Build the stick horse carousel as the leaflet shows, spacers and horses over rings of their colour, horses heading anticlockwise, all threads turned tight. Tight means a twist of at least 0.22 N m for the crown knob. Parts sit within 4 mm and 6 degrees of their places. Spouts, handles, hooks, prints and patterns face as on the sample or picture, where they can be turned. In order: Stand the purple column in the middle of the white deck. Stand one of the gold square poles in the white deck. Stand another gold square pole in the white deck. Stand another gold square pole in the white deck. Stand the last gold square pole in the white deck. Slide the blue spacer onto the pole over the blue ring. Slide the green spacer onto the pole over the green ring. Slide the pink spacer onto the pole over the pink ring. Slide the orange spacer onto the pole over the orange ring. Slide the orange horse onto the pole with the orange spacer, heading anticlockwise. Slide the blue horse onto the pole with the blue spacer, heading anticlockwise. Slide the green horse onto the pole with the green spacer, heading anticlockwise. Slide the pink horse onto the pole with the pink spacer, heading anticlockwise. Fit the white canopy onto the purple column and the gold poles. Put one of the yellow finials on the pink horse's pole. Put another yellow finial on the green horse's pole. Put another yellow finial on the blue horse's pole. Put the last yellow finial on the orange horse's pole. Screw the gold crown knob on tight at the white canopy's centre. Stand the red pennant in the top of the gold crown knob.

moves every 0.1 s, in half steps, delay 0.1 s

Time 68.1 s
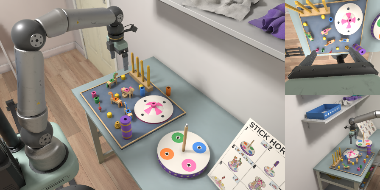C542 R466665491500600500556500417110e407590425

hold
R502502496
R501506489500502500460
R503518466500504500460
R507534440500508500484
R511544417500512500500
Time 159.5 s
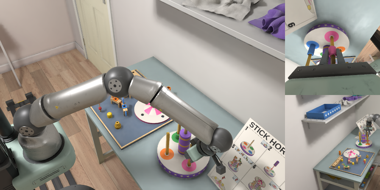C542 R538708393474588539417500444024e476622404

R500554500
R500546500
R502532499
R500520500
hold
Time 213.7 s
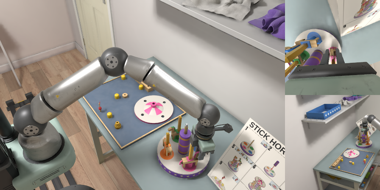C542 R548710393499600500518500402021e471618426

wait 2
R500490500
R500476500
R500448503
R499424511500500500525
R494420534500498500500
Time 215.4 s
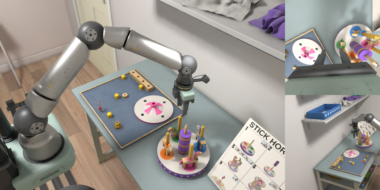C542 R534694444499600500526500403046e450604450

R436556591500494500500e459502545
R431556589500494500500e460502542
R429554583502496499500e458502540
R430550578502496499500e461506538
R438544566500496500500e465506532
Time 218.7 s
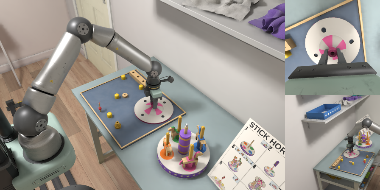C542 R506723479500600500532500405028e435609469

R500448500
R502420496e474466485
R507400481500502500500
R516396463498508501500
R525402440498512501500
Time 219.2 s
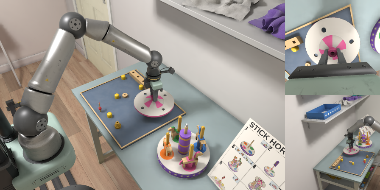C542 R507707477500600500531500405028e430601465

R532410426500514500500
R535414418500516500500
R536418415500516500500e509478464
R537426411500516500500e514486467
R541436405500518500500
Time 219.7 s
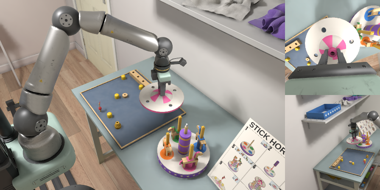C542 R514684460500600500519500402028e430592453

R544458397500520500500
R546478390500520500500
R546492388500520500500
R548498389500522500500e555522469
R543502399500520500500e553524473
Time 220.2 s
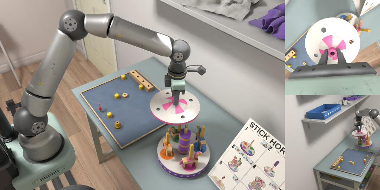C542 R526671432500600501501501400028e440592443

R536502415499516498500e544520471
R522500445499510498500e527514480
R512500474500504500500
R504498492
R502498496
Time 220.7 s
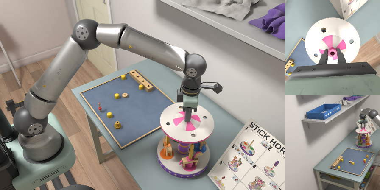C542 R535672410500600501487501401028e451597437

hold
hold
hold
hold
hold
R498508501
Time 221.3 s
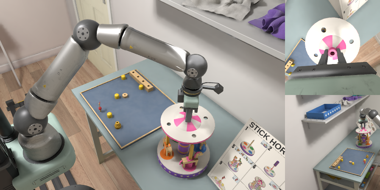C542 R536672409500600501487501401028e451597436

R498514501499500498500
R498516501
R500516500
R500520500
R500522500
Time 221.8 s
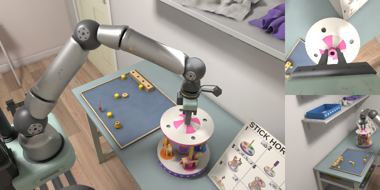C542 R535676409500600500487500401028e451598437

R500524500
R500526500
R500522500
R500516500
R500512500
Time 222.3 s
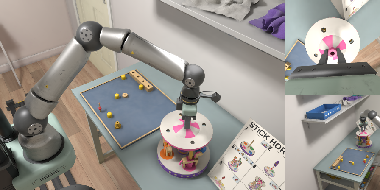C542 R535682410500600500487500401028e452599438

R500512500
R500516500
R500520500
R500520500
R500514500
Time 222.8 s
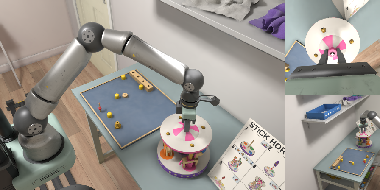C542 R535686410500600500487500401028e453601438

hold
hold
R500502500500500500514
R500500500
hold
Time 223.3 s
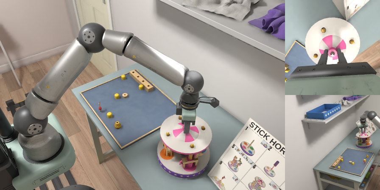C542 R535688409500600500487500401031e454601438

hold
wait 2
R500486500
R498472501
R494462505
R485464510e478482508
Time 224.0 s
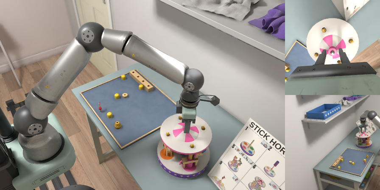C542 R535685410501600500487500401042e453600438

R458478528e459472519
R431498548e437462527
R411518562500502500500e422460529
R402532567500504500500e418462527
R401544568e424468525
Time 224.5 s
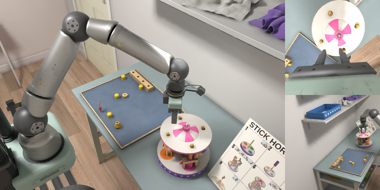C542 R521682419501600500486501401042e439591443

R403552568500502500500e433476523
R403556568
R402556567500502503500
R402558567500504503500
R403558568
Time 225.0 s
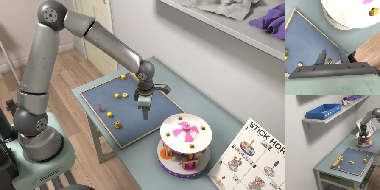C542 R494696438501600500484500401042e421585448

R403556568500502500500e451498523
R405556567500502500500e454504529
R404556566e456506529
R405556564500502500500
R410550563
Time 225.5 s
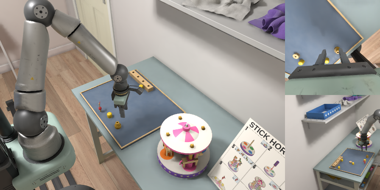C542 R467711456501600500482500402042e407585455

R417542557501502502500
R446526538501502502500
R474514519
R491506508
R495502504
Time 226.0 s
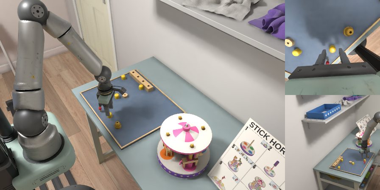C542 R450721469500600500480500402042e400587460

R498500501
hold
hold
R500506500
R500514500
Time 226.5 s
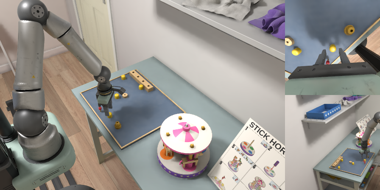C542 R449721469500600500480500402042e400587460

R500526500
R502534499
R502530499
R500520500
hold
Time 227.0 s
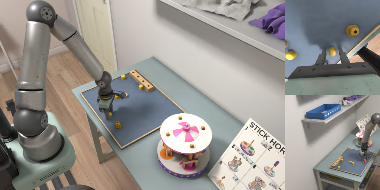C542 R449729469500600500480500402042e405590464

R500502500
hold
R500500500500500500460
R500500500500500500460
R500500500500500500473
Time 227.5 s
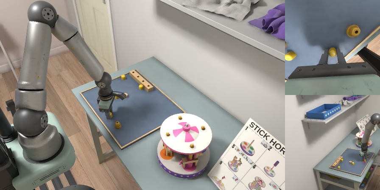C542 R449729469500600500480500402024e406591464

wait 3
R500494500
R502486496
R510468484500502500500e483484483
R523448468500508500500e480474470
R539434444500514500500e491468455
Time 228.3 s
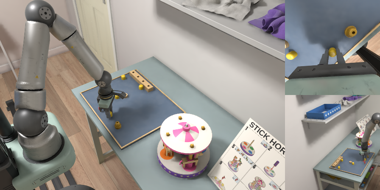C542 R450726467500600500479500402024e404589462

R553432424498516501500e503466448
R561432414498518501500e510472450
R564432412500520500500e512478456
R567434412500520500500
R571434414499520498500
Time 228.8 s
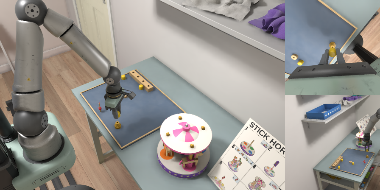C542 R464707447500600501464501407024e404581449

R572436418497520500500
R575436421498522501500
R582444423500522500500
R588456421499522498500e562520508
R595474423499522498500e582534517
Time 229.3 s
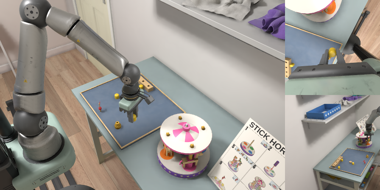C542 R485689425500600501446500416024e413579442

R601488425499524498500e597544510
R607496428500524500500e607552499
R608500432500524500500e607558491
R612502437499524498500e602562482
R610502441500524497500e598564470
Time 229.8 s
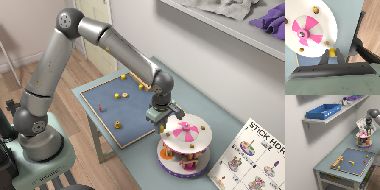C542 R513686405499600500429499430024e440592444

R602502448500520497500e587562466
R587500458500516497500
R556500474502512499500
R528500487
R512498498499502498500
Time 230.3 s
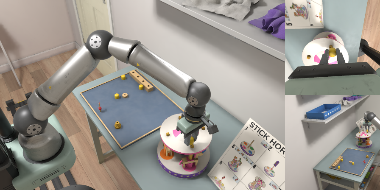C542 R537686391499600500417500444024e461607435

R506498500
hold
hold
hold
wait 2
R497506503
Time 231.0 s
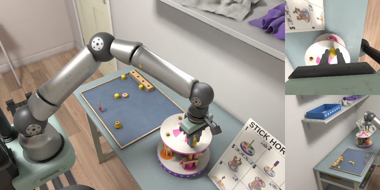C542 R539686391500600500417500444024e462608434

R497514503
R498516501
R500516500
R500516500
R500516500
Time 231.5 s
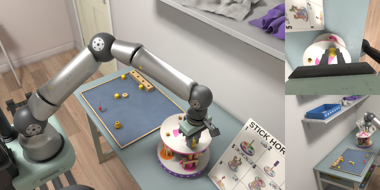C542 R539689391500600500417500444024e462609435

R498514501
R498512501
R500508500
hold
hold
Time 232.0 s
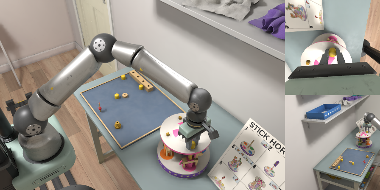C542 R538692392500600500417500444024e463609435

R500502500500500500514
hold
hold
hold
R502498499
hold
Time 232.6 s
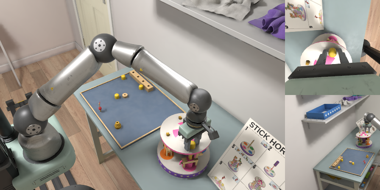C542 R538692392500600500417500444038e463610435

R500498500
hold
hold
R500490500
R500474500
R498450504
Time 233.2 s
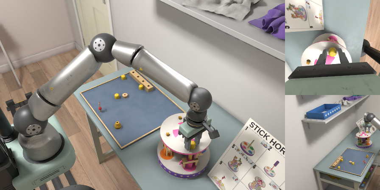C542 R539691391500600500417500444038e463609435

R494432515500496500504
R485440541500486500500e467470517
R476462568500476500500e457472533
R467486594500468500500e447470542
R458500609500462500500e439468546
